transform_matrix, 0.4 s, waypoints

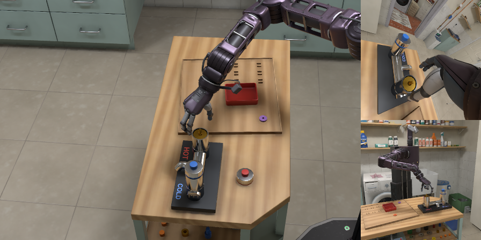R 503 -288 160, 0 0 -100, 96 29 0, 70, tips 13 -2 105, 20 81 106, 5 80 105, -8 34 56, -18 33 50. Base. Camera 885 755 1319, -21 -67 -72, -93 35 -6
matrix: -0.291 0.957 -0.001 0.503 0.957 0.291 0.003 -0.288 0.003 -0.001 -1.000 0.160; gripper: 0.070; thumb: 0.013 -0.002 0.105; index: 0.020 0.081 0.106; middle: 0.005 0.080 0.105; ring: -0.008 0.034 0.056; little: -0.018 0.033 0.050
base: 0.000 0.000 0.000

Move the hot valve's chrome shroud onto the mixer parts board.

matrix: -0.292 0.956 -0.001 0.502 0.956 0.292 0.002 -0.288 0.003 -0.001 -1.000 0.105; gripper: 0.071; thumb: 0.013 -0.003 0.105; index: 0.020 0.081 0.105; middle: 0.005 0.081 0.106; ring: -0.008 0.033 0.056
